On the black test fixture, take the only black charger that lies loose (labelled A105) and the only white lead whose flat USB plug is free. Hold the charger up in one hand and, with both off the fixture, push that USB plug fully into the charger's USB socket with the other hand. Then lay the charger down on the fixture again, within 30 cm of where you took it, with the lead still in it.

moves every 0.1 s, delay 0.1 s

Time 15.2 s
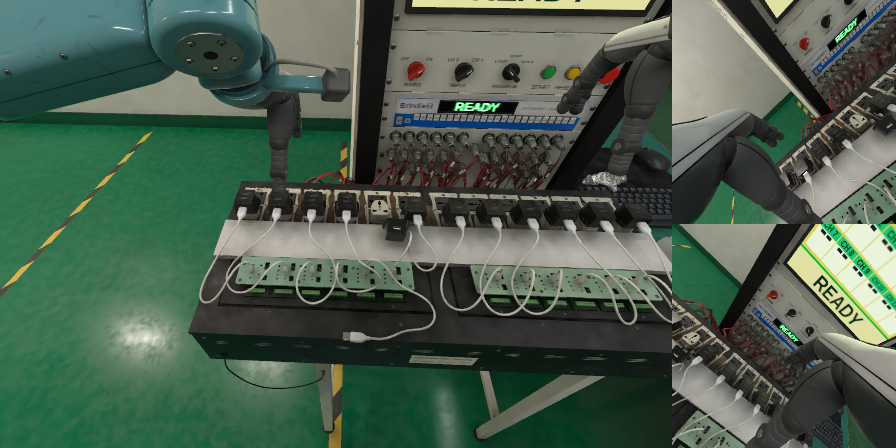C549 R575552330500600500505500600096t515488623i521606624m504606625e626538268 L487565337500600500496500400096t515512623i521394624m504394625e414533303

hold
Rm500498500
Ri498500500m500481499
Ri496500500m500456485
Ri495500500m501444462
Ri496500500m502456456
Rm502480467
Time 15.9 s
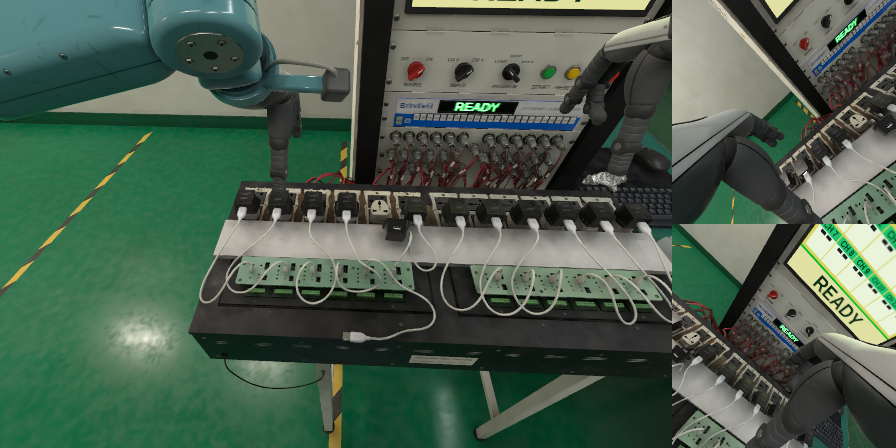C549 R575552330500600500505500600077t515488623i517605624m505554602e626538268 L487565337500600500496500400096t515512623i521394624m504394625e414533303

hold
Rm501498493
Rm500500495
hold
R498501499499500501500
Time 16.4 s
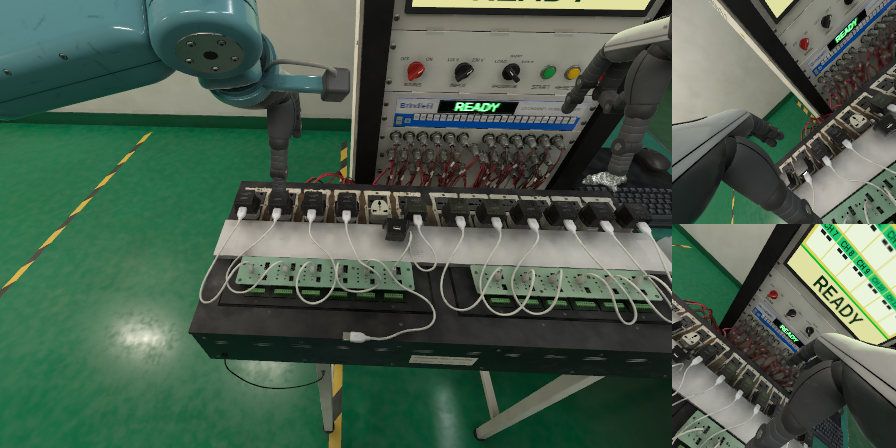C549 R575552330500600500505500600072t515488623i516605624m506543575e626538268 L487565337500600500496500400096t515512623i521394624m504394625e414533303

R495502498499499503500
R493504497498498506500
R490505496496498508500
R487506494495497510500e502502497
R483506492494497513500e504501494
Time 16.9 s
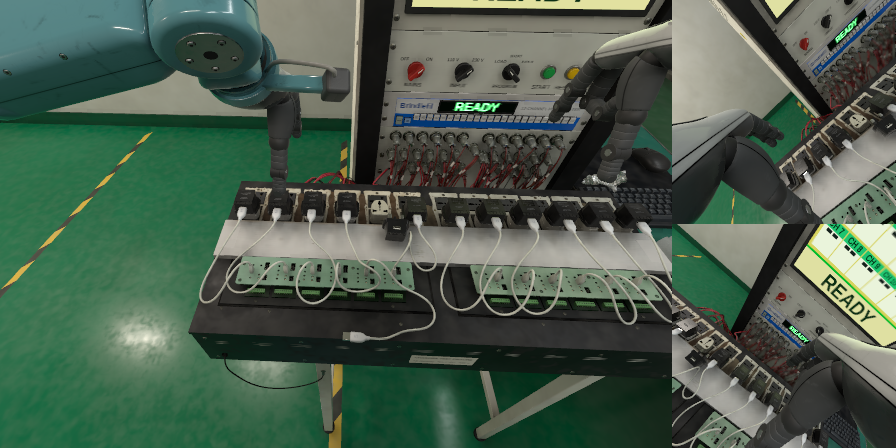C549 R571554329491599495502505600072t515488623i516605624m506544574e626539268 L487565337500600500496500400096t515512623i521394624m504394625e414533303

R481505490493497516500e504501493
R479503488492497518500
R476501487491498521500
R474498486489499523500e505505492
R474493484488499525500e505503491
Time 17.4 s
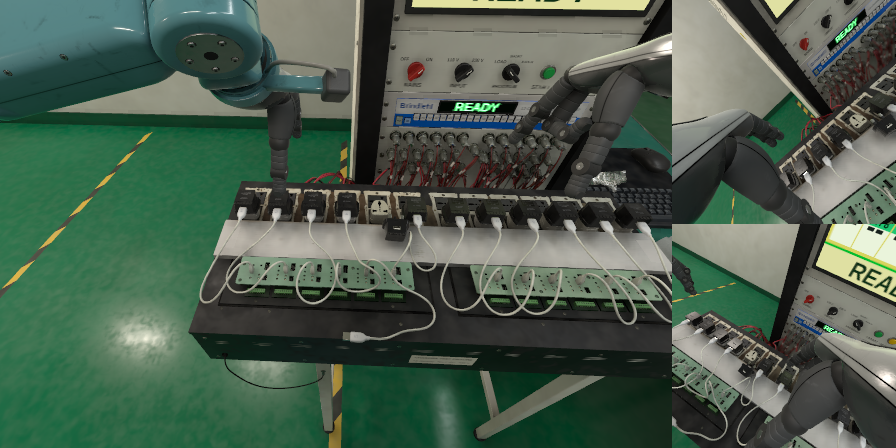C549 R558555322460590481493518598072t515488623i516605624m506544574e628541265 L487565337500600500496500400096t515512623i521394624m504394625e414533303

R475488484486500528500e505504490
R475482485484502531500e505506490
R478476487482504533500e505505489
R482470490481506534500e506504487
R487464495479508535500e506504487
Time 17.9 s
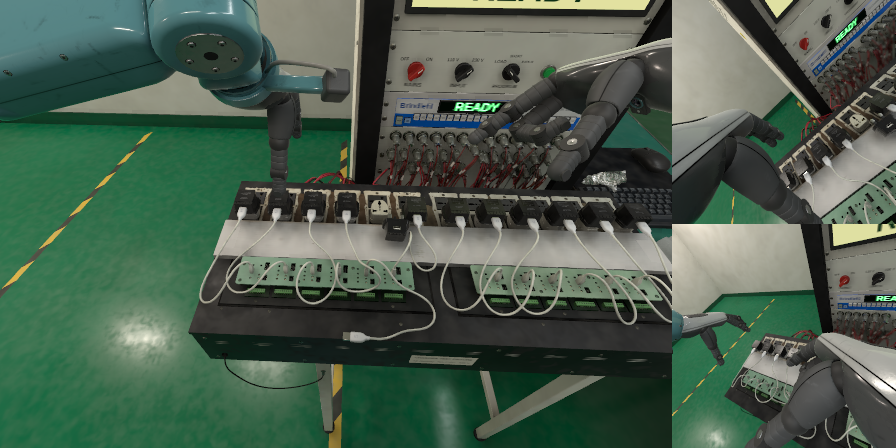C549 R543545314420548463481538590072t515488623i516605624m506544574e631544260 L487565337500600500496500400096t515512623i521394624m504394625e414533302

R494459501476509537500e505505488
R502456508474511538500e505504487
R512456516473513539500e506503484
R522458524471515539500e505503485
R532463532468516540500e505502485
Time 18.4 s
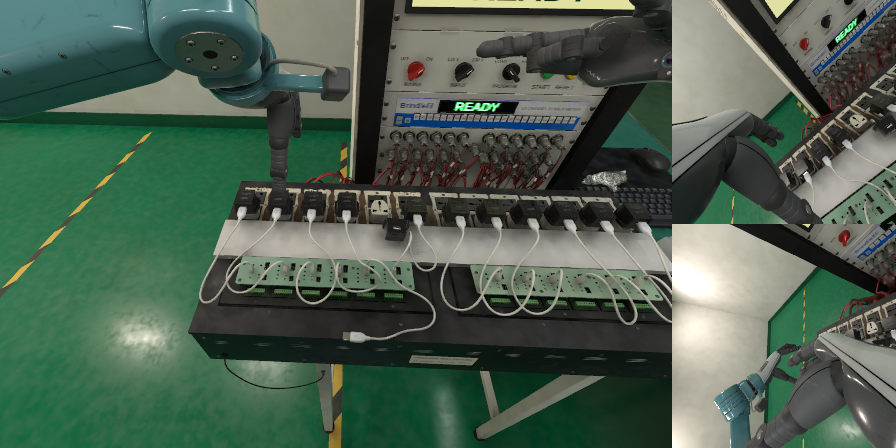C549 R544519318407470478464557574072t515488623i516605624m506544574e634545253 L487565337500600500496500400096t515512623i521394624m504394625e414533303

R540472538466517540500e505501485
R542482539465515539500e503502489
R531490533466509537500e501503496
R514496525466502536500e498506504
R501503522466497535500e497507509
